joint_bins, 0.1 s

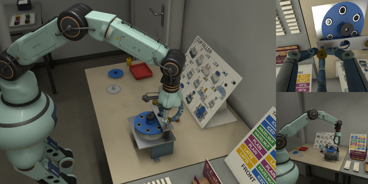R joints 34 47 63 3 67 -87, 525 -354 1006, -1 0 -100, 61 79 -1, 21, tips 0 -19 145, 16 9 146, -16 9 146. Torso joints 308. Base. Camera 213 -1031 1727, 22 75 -62, 96 -29 -2

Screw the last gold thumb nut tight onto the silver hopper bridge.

129 129 130 130 125 127 12 128 128 128 128 128 128 128 128 128 128 128 128 128
